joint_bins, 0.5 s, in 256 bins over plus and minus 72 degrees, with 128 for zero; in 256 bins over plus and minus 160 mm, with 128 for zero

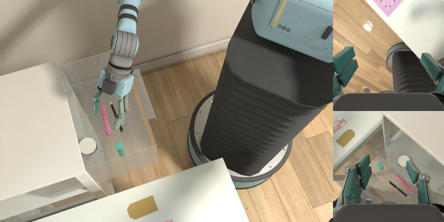R joints -7 62 118 44 -63 30, 417 -397 252, 61 -2 -80, -3 -100 0, 71. L joints 69 0 46 0 -115 0, 552 211 326, 0 0 -100, 0 -100 0, 120. Torso joints 361. Camera 695 -72 1223, -35 -17 -92, -44 90 0

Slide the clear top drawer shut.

140 63 160 81 62 115 1 128 128 128 128 128 128 255 128
